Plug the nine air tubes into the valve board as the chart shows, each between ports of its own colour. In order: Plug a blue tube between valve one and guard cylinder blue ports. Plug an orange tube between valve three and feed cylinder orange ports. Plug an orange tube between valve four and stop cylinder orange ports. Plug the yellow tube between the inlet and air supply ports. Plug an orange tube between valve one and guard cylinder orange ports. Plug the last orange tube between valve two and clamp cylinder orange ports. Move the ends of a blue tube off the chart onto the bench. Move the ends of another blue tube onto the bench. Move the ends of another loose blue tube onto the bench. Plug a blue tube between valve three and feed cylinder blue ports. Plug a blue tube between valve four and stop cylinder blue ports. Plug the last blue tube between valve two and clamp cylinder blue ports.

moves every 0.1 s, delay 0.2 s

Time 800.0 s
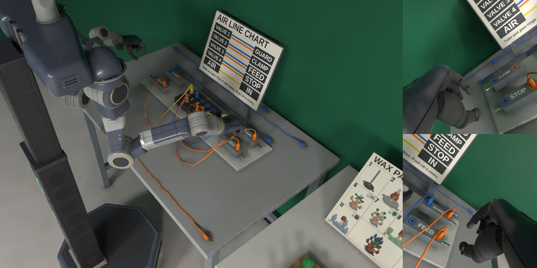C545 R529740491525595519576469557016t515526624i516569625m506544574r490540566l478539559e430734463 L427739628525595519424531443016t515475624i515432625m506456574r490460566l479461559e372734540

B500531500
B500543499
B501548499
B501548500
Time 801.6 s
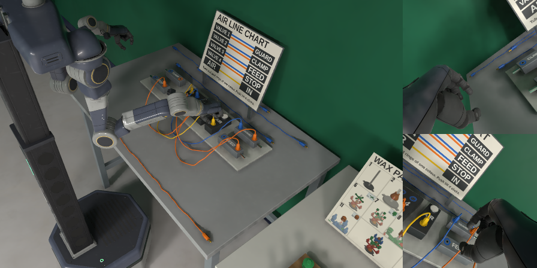C545 R511739515525595518576469557016t515526624i516569625m506544574r490540566l478539559e412734487 L409740652525595518424531443016t515475624i515432625m506456574r490459566l479461559e354734564

B498492497
B494479493
B489466488
B485455485
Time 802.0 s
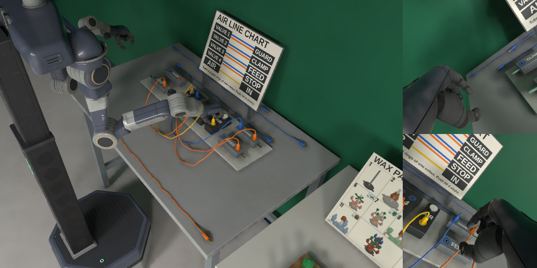C545 R512739514525595518576469557016t515526624i516569625m506544574r490540566l478539559e413734486 L410740651525595518424531443016t515475624i515432625m506456574r490459566l479461559e355734563

B484448482
B483445482
B484449483
B486457485
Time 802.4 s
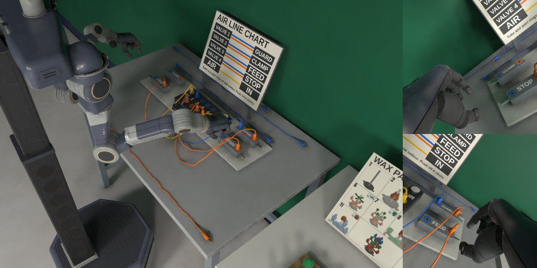C545 R519739483526595517579469553016t515526624i516569625m506544574r490540566l478539559e419734458 L425739625526595517421531447016t515475624i515432625m506456574r490459566l479461559e366734539

B490468488
B494481493
hold
hold
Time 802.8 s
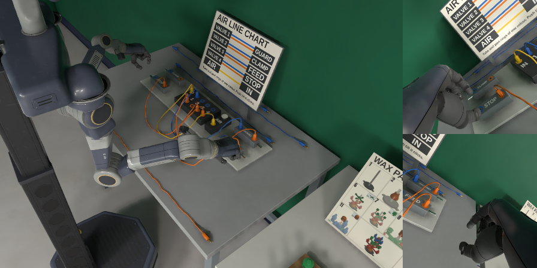C545 R524740459527595516581469549016t515526624i516569625m506544574r490540566l478539559e422734442 L436739605526595517419531451016t515475624i515432625m506456574r490459566l479461559e373734524

hold
hold
hold
hold
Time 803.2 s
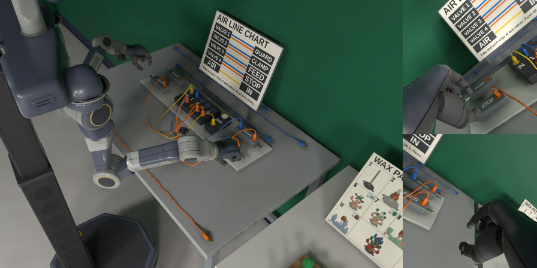C545 R524739461527595516581469550016t515526624i516569625m506544574r490540566l478539559e422734442 L436740606526595516419531450016t515475624i515432625m506456574r490459566l479461559e372734524

hold
hold
hold
R499501500 L499501500
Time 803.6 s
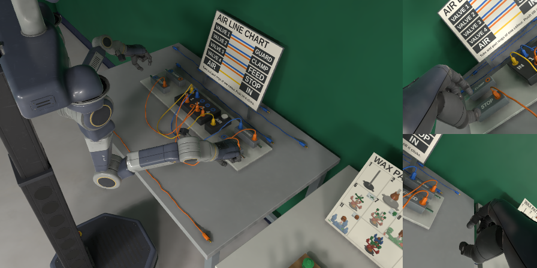C545 R524739459527595516581469549016t515526624i516569625m506544574r490540566l478539559e422734442 L436739605526595516419531451016t515475624i515432625m506456574r490460566l479461559e372734524

R499507499e500507500 L499507499e500507500
R499515499e500516500 L499515499e501516500
R499521499e500521500 L499521499e500521500
R499523499e499521499 L500523499e499521500
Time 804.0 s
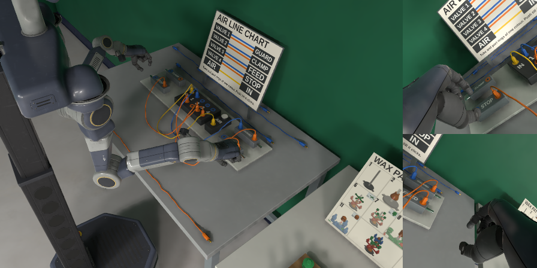C545 R524742460527595516581469549016t515526624i516569625m506544574r490540566l478539559e422737441 L436742605526595516419531451016t515475624i515432625m506456574r490460566l479461559e372737524

R499522500e499520499 L499522500e499520500
R499517500e501519502 L499516500e502520501
R499509499e503514504 L499508499e504514502
hold
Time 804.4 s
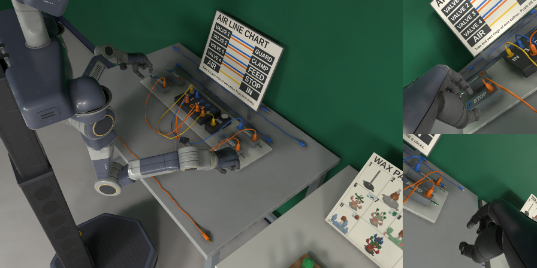C545 R524751460527595516581469549016t515526624i516569625m506544574r490540566l478539559e422744441 L436751605526595516419531451016t515475624i515432625m506456574r490459566l479461559e371744524

hold
hold
hold
R496500496498500499500 L496500495501500502500
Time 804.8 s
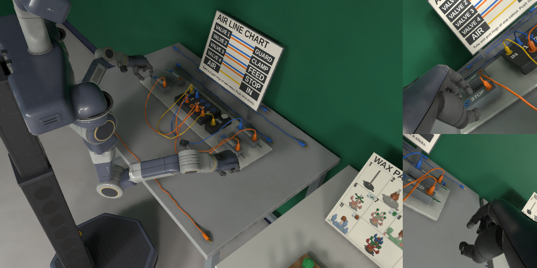C545 R524753459527595516581469549016t515526624i516569625m506544574r490540566l478539559e422748442 L436753605526595516419531451016t515475624i515432625m506456574r490460566l479461559e372748524

R493500491495500498500 L492499488501499506500
R489501485492500497500 L487497479502499510500
R485502479489501496500 L483497471503499513500
R483502476487501496500 L480497467503498516500
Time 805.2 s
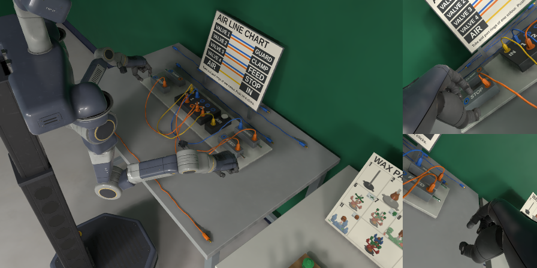C545 R523753458528595512581470550016t515526624i516569625m506544574r490540566l478539559e420748440 L434753603522596517418528450016t515475624i515432625m506456574r490459566l479461559e370748523

R482502475486500495500 L478497466503498517500
R483503474485501495500 L478497466504498516500
R484503473486501495500 L478498465505498515500
R485503470486501495500 L477498462507497513500
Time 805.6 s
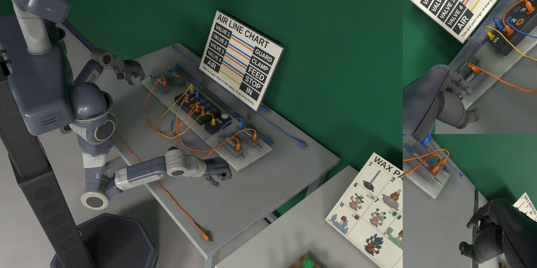C545 R516754447534594494579475555016t515526624i516569625m506544574r490540566l478539559e410747429 L425752590500597523415512449016t515475624i515432625m506456574r490459566l479461559e358747520

R487503468486501495500 L474498460510497511500
R488503467486500495500 L472498458513497509500
R488504467485500496500 L472499458515497507500
R489505468485501496500 L474502460515498507500
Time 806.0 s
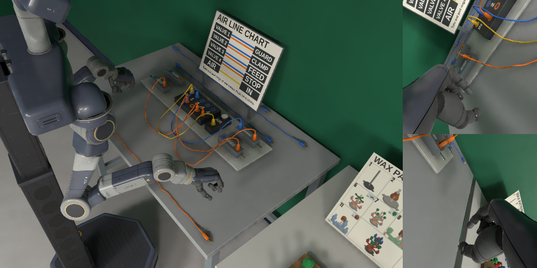C545 R510756433540587473579482559016t515526624i516569625m506544574r490540566l478539559e399742417 L413751574480592534416501446016t515475624i515432625m506456574r490459566l479461559e338742519

R490508470486501495500 L477507464515498507500
R492514476486501495500 L483518472513497509500
R493519481486501495500 L488529480512496512500e511508508
R494522487486501495500 L493535486511496513500e517513502
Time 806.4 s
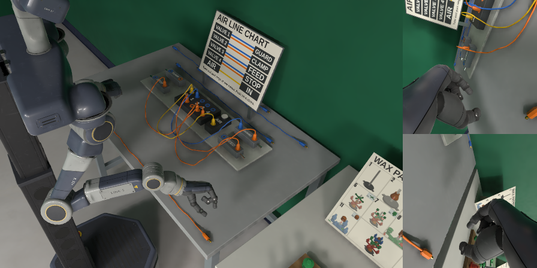C545 R505758418545576454578490561016t515526624i516569625m506544574r490540566l478539559e388735410 L401751557470579553417506444016t515475624i515432625m506456574r490459566l479461559e320731529

R495522491487501496500 L496535489509496512500
R496517494491500497500 L496528493506496509500e512509491
R497511496494500498500 L497518496504498506500e506504488
L499509498e502501492
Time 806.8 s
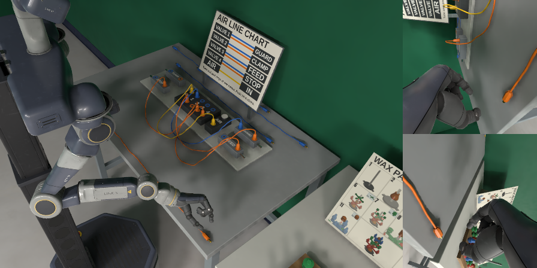C545 R502766411549562439579498561016t515526624i516569625m506544574r490540566l478539559e381732415 L396764550455562564420502441016t515475624i515432625m506456574r490459566l479461559e326735530

L500503499500500501500
R500500500
hold
hold
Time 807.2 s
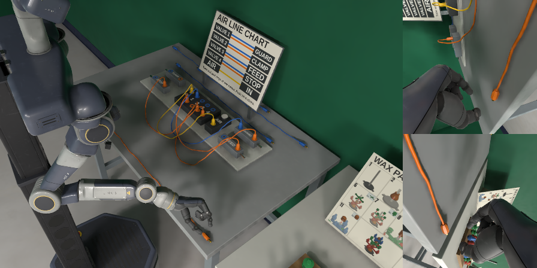C545 R501769410550558435579500561016t515526624i516569625m506544574r490540566l478539559e379732418 L396769549450557565421500439016t515475624i515432625m506456574r490459566l479461559e327736527

hold
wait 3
R500506500 L500506500
R500513501 L501513500
R500519501 L501518500
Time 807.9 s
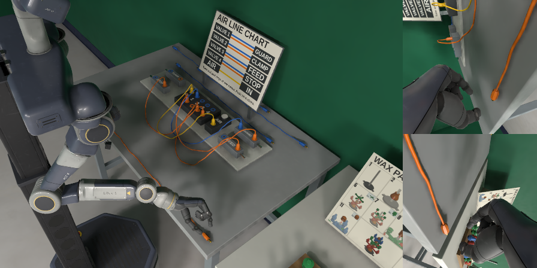C545 R501769410550558435579500561016t515526624i516569625m506544574r490540566l478539559e379732418 L396769549450557565421500439016t515475624i515432625m506456574r490459566l479461559e327736527

R500522500 L500521500
R500520501 L500519500
R500515500 L500515499
R500510500 L500510499
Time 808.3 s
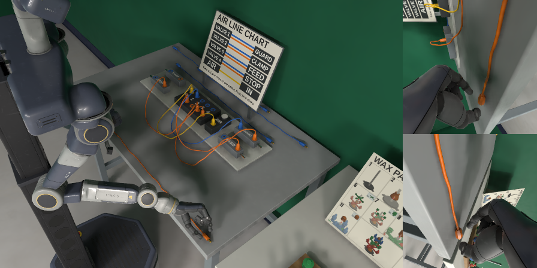C545 R501778410550558435579500561016t515526624i516569625m506544574r490540566l478539559e380733421 L396778549450557565421500439016t515475624i515432625m506456574r490459566l479461559e328737526

R500505500 L500505500
R499503500 L500502500
Rt501503500i500498500
Rt502509499i501493499m500500498r500500498l501501498 Lt501500500
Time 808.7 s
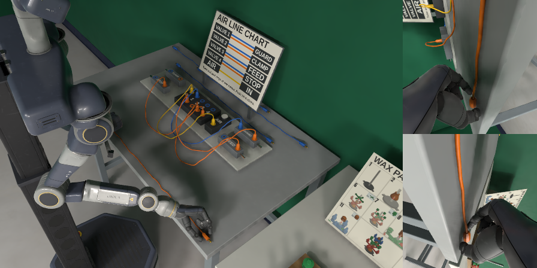C545 R502781411551557435579500561016t514526624i515569625m506544574r490540566l478539559e381734424 L396781549450557565421500439016t514475624i515432625m506456574r490459566l479461559e329737526

Rt502514497i502488497m500500497r500500497 Li500500501
Rt502515496i502485496m500500497l501500497 Lt501496500i500502501
Rt503523491i504476491m500500497r500500497l500500498 Lt501489500i501511500
Rt504529486i505469486m500500497r500500497l500500498 Lt501491498i501508498
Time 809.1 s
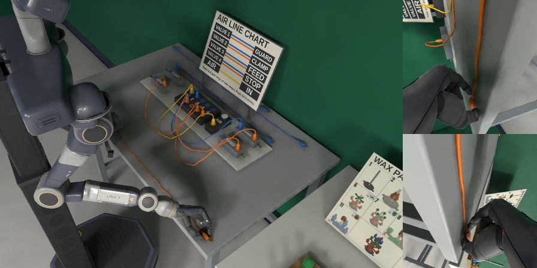C545 R502781411551557435579499561004t515535623i516563624m506544572r490540564l479540558e381734424 L396781549450557565421500439016t514475624i515432625m506456574r490459566l479461559e329737526

Rm500500497l500500498 Lt503477492i504524491m500500497r500500497l500500498
Rt504528486i505469485m500500497r500500497l501501498 Lt505466484i507535483l501500497
Rt505529486i506468484m500500497l501501498 Lt505466483i507534482m500500497r500500497
Rm500500497r500501497l500501498 Lm500500497r500500497l501499497
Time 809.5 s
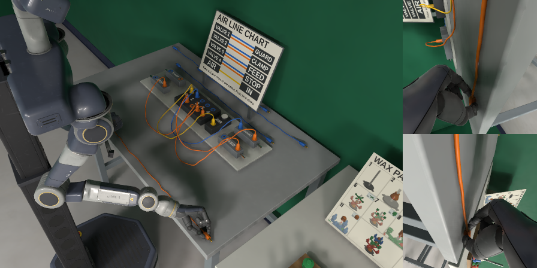C545 R502781411551557435579499561000t515538622i517561624m506544568r490540561l479540555e381735424 L396781549450557565421501439001t515464623i516440624m506456573r490459565l478461558e329737526

Rt506529485i506468483m500500497l500500498 Lm500500497r500500497
Lm500500497l500500498
Rt506530485m500501498r500501498l500501498 Lt505468484m500500497r500500497l500500498
Lt505469485i507532483m500500497l500500498
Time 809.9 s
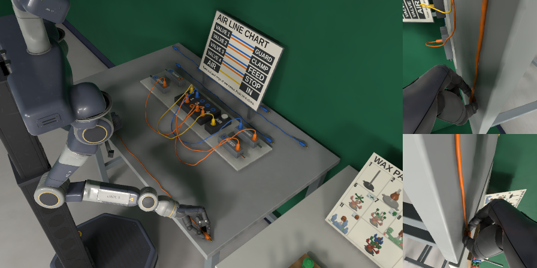C545 R502781411551557436579499561000t514538622i516561624m506544563r490541557l479541552e381735424 L396781549450557565421501439000t515463623i516440624m506456568r490460560l479460554e329737526

hold
Rr499502499 Lt504471486i506531485m500500497r500499498l500499498
Li506530485
Lt504472487m500499498
R499501499 L499500500t504474488i506528486m500499498r499499499l500499499
R498495501500500502500 L500495500498500500500i505528487
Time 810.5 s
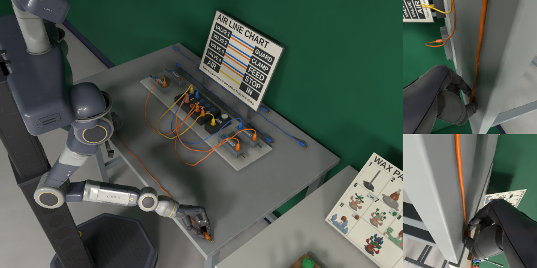C545 R502781411551557436579499561000t514538622i516561624m506545563r490543556l478542551e381734424 L396781549450557565421501439000t515463623i516440625m507456564r491459557l478459552e329737526

R497486502501500503500 L501488500496501499500t504475489i505527487r499499499
R497472505503499504500t505523490i505474488 L503477500495501497500t503482493i504521491r500499499
R497462509505499506500t504515495i504481493m500501499r500501499l500501499 L505468499493501495500t502490497i501513495
R497457513506498507500t503510497i502486496 L506463500491501495500t502491497i501512496r500499499
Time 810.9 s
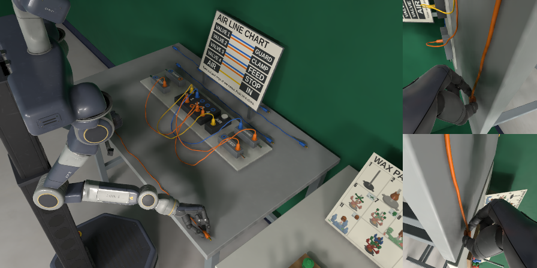C545 R501777411549560436579501561000t514538622i516561624m506545563r490543556l478542551e380733418 L397778549452560563420499440001t515463623i517440625m507455562r490458556l478458551e327736526

R497456516506498508500t503511496 L507462502491502495500t503488496i501514495
R498458522507498509500t502513495i500487495l500500501 L510464507491502494500t503483494i503517494
R498460529508498509500t503517493i503484493m500500501r500499501 L512466513489501493500t503478492i503522491
R498464534508497509500t503520492i504480491 L515468518488501493500t503479492i503521491
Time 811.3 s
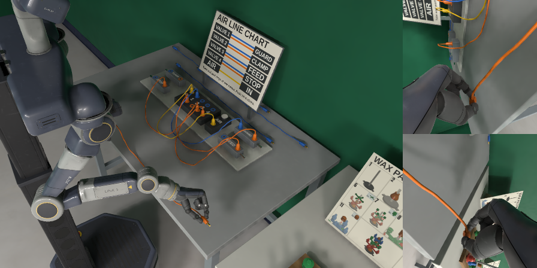C545 R500761417545569443577503564002t515536623i516560625m506546562r490544555l478543550e384733410 L400764549457571556419498442002t515464623i516440625m507455562r490457556l478458551e326735526

R499470538509498509500t503524490i504477489l501499500 L518470522488502493500t503478491i504522490
R499480543512499507500t504527488i504473487 L520473524489502494500t504476490i505525489
R499490546513499504500t505530485i504470484 L521478526489501494500t504473488i505527487
R498495547514499503500t506528486i503471485 L523485528489501495500t505470486i506529485
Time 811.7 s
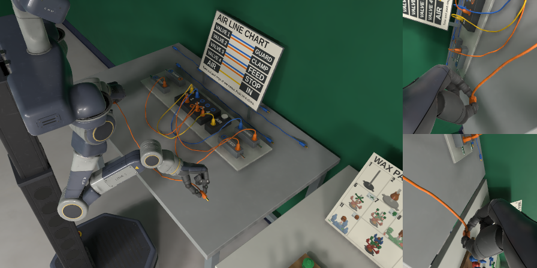C545 R499745435536583457573503568001t515537623i519560624m506546563r490543556l478542551e405745422 L408749557467585541417495444001t515464623i516440625m507455562r490457556l478458551e339742521

R498497548515499502500t506521491i503479491m500500499r500501499l500501500 L524492530490502497500t505471486i506529486
R498499549515499502500t504513495i502487495l500501499 L526496532490502498500t504472487i505528486
R497499550514499502500t504512496i502488496 L527497533490501498500t504473487
R497499550514499501500 L527498533490501498500t504474488i505527487
